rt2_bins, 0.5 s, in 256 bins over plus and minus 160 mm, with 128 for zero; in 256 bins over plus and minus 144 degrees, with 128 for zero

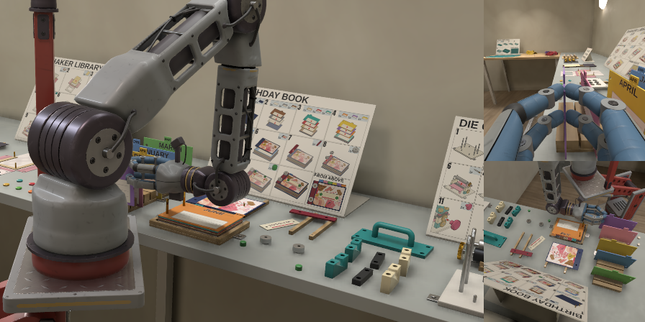R 386 410 118, -76 65 -5, 65 76 0, 0, tips 19 -7 147, 18 7 147, -18 7 147, -18 -7 147. Base. Camera 326 -1056 557, 20 94 -27, 98 -19 6

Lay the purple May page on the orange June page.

0 187 79 159 128 128 128 255 128 143 116 128 108 109 128 108 110 128 147 110 128 128 128
